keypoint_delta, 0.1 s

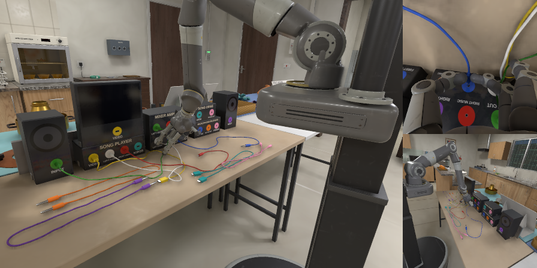R -102 391 1030, -27 88 39, -71 9 -70, 5, tips 0 -18 158, 30 95 176, 0 11 161, -30 94 177. Base. Camera 437, 1 32 95, 100 -4 0

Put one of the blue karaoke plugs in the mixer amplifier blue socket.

R495498502498501494505500502t500522484i500499500m500464471r500501500 B500500500
